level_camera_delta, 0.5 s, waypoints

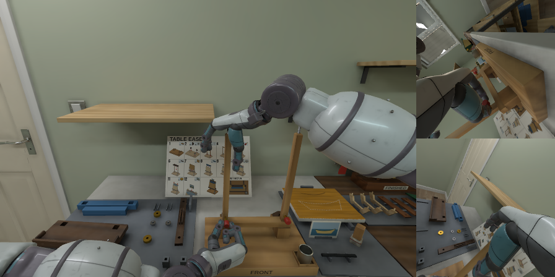R 39 248 533, -16 98 15, -70 -21 68, 100, tips 21 -2 153, 34 118 155, 10 118 155. L 56 466 476, 4 0 100, -100 -9 4, 1, tips 21 -44 153, 25 -76 155, 9 -55 79. Base. Head 0 20. Camera 1389, 0 34 94, 100 0 0

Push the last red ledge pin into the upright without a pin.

R500513503501500501500t500500500i500500500m500500500 L500502519500500500499t505469487i504532486m500499500 B500500500 E499500
